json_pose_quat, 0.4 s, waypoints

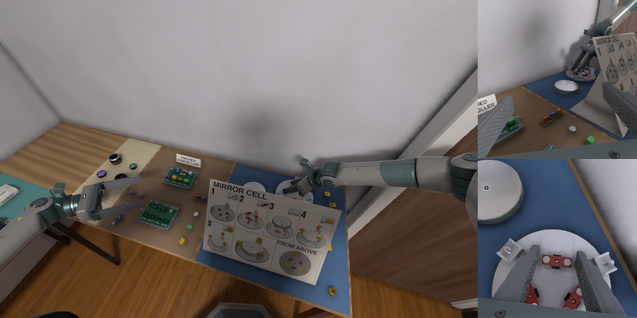R 665 -202 800, 36 36 -86, 71 -70 0, 52. L 503 378 971, 43 -89 -16, -86 -46 22, 128. Base. Camera 134 5 1568, 67 3 -74, 5 -100 0
{"right": {"position": [0.665, -0.202, 0.800], "rotation": [0.103, -0.890, -0.371, -0.243], "gripper": 0.052}, "left": {"position": [0.503, 0.378, 0.971], "rotation": [0.404, 0.687, -0.329, 0.506], "gripper": 0.128}, "base": [0.000, 0.000, 0.000]}

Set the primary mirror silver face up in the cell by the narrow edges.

{"right": {"position": [0.662, -0.183, 0.852], "rotation": [0.112, -0.880, -0.388, -0.249]}, "left": {"rotation": [0.404, 0.688, -0.329, 0.506]}}
